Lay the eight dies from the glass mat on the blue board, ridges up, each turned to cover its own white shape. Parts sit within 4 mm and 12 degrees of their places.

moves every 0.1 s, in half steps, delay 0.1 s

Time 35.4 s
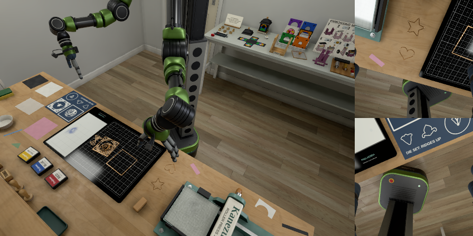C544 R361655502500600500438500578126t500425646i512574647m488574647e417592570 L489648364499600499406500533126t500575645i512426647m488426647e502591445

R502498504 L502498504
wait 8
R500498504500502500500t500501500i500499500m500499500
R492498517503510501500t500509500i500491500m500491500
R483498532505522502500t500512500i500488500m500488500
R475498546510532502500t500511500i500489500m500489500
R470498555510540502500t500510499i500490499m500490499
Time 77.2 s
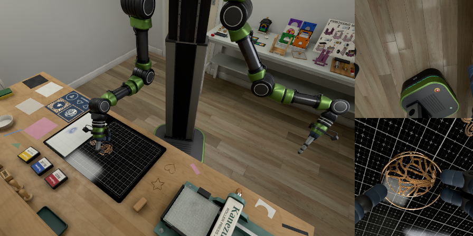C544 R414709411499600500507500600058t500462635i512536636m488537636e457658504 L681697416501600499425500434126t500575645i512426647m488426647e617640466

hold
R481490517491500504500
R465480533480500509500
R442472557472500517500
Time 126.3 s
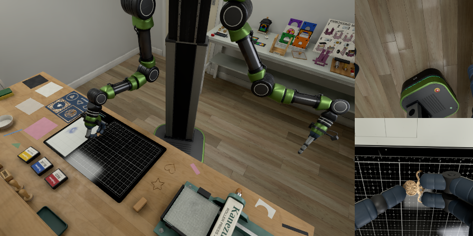C544 R399711431500600500545500589015t500483629i512515630m488515630e463658512 L681697416501600499425500434126t500575645i512426647m488426647e617640466

hold
hold
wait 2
R483490512494500505500
R467478524486500513500
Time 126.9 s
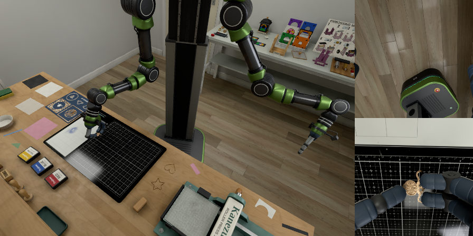C544 R399710431500600500545500589015t500483629i512515630m488515630e463658512 L681697416501600499425500434126t500575645i512426647m488426647e617640466

R442470541479500521500
R425468553475500527500t500506497
R411472564478500530500
R402476570483502530500
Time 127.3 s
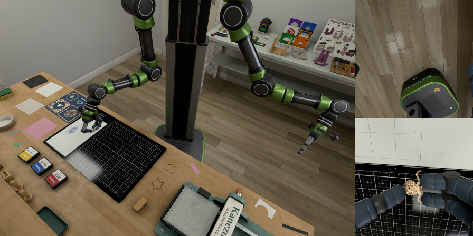C544 R390706436490599489544514589015t500483629i512515630m488515630e468657515 L681697416501600499425500434126t500575645i512426647m488426647e617640466

R398482575491502524500
R396486575497502519500
R395490578504502514500
R397494579507502510500
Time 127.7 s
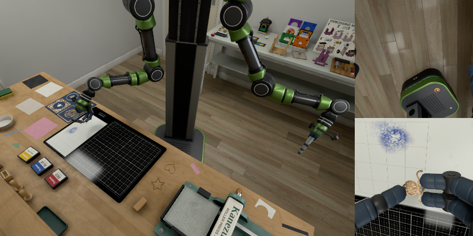C544 R373702448476595482542527587015t500483628i512515630m488515630e470657513 L681697416501600499425500434126t500575645i512426647m488426647e617640466

R397496579508502507500
R400500580510502507500
R401504582510502507500
R402506584508502507500
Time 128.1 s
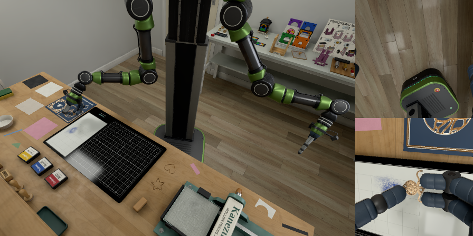C544 R353702463470594487541525588015t500483628i512515630m488515630e459658506 L681697415501600499425500434126t500575645i512426647m488426647e617640466

R402510584509502505500
R403514586509502500500
R402520584509502491500
R404524583511502482500
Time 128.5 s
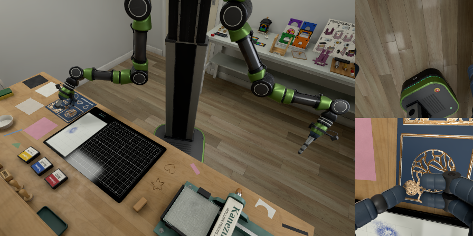C544 R338703476468594491541523588015t500483628i512515630m488515630e449658505 L681697415501600499425500434126t500575645i512426647m488426647e617640466

R407528577511502471500
R417534570510502463500
R429538561508500459500
R443540550507500462500
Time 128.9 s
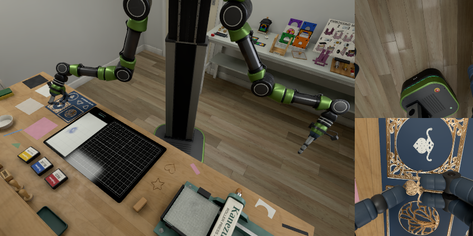C544 R322708489482598497545511589015t500483628i512515630m488515630e426653506 L681697416501600499425500434126t500575645i512426647m488426647e617640466

R466538531504500474500
R485534516502500486500
R498528505
R501520502
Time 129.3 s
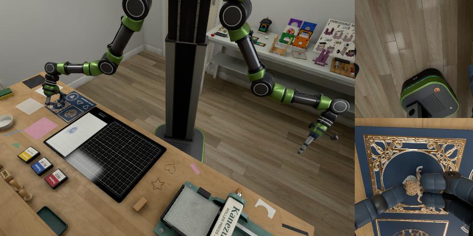C544 R315716495500600500545500589015t500483628i512515630m488515630e407643508 L681697416501600499425500434126t500575645i512426647m488426647e617640466

R503514501
hold
hold
R501502502
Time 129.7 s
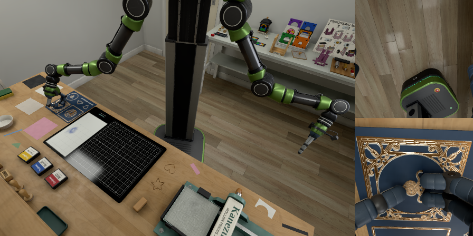C544 R315718495500600500545500589015t500483628i512515630m488515630e407643508 L681697416501600499425500434126t500575645i512426647m488426647e617640466

hold
hold
Rt500503498i500498499m500498499
Rt500500501i500499500m500499500
Rt500498500i500502500m500502500
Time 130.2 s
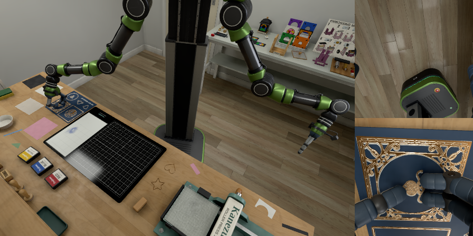C544 R315718495500600500545500589015t500483628i512515631m488515631e407643508 L681697416501600499425500434126t500575645i512426647m488426647e617640466

Rt500497500i500503500m500503500
Rt500497500
hold
Rt500498501i500502500m500502500
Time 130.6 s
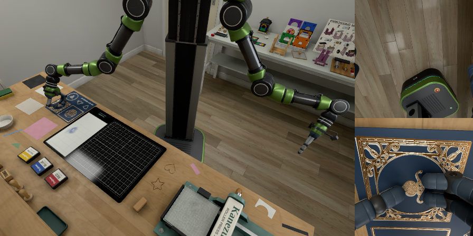C544 R315718496500600500545500589019t500482628i512517630m488517630e407643508 L681697416501600499425500434126t500575645i512426647m488426647e617640466

Rt500498501
R499496503t500497501
R499484503
R499472503
R501460502t500501500i500501500
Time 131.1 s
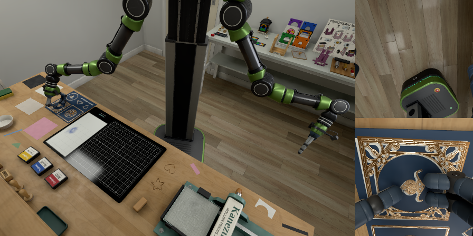C544 R315716496500600500545500589023t500479629i512519630m488519630e408643508 L681697416501600499425500434126t500575645i512426647m488426647e617640466

R500462500
R500474500t500501501
Rt500500501
hold
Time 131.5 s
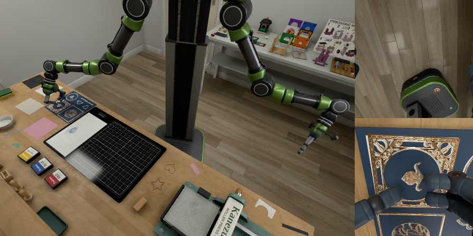C544 R315711495500600500545500589023t500480629i512519630m488519630e409644508 L681697416501600499425500434126t500575645i512426647m488426647e617640466

hold
R512456517500500509500t500496500i500504500m500505500
R527414532500500520500t500487500i500512500m500513500
R540392541499500527500t500480511i500520511m500521511
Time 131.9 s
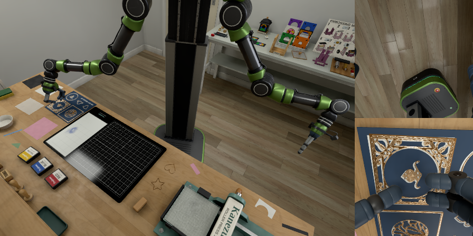C544 R316708497498600500545501589026t500478629i512521631m488521630e410645508 L681697415501600499425500434126t500575645i512426647m488426647e617640466

R546396543500500529500t500484511i500515511m500515511
R547412545500500529500t500491509
R544430544502500528500t500496504i500504504m500504504
R542452545502500528500i500503502
